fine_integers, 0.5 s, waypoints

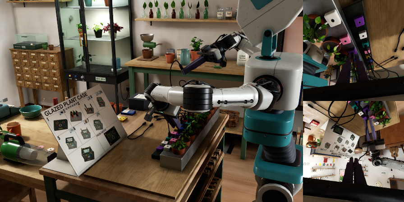R 419 41 360, 59 68 -43, -71 69 13, 3. L 417 157 138, -13 -62 -77, 98 -20 0, 17. Base. Camera -57 1386 721, 41 -85 -33, -90 -43 -3
41913,4080,36040,-7236,19428,6312,349,41725,15673,13827,20274,16521,-7196,1684,0,0,0

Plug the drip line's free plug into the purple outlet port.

44814,6040,31857,-5772,19165,6624,0,44434,18381,22117,20066,18779,-7610,3184,-6,-2,0
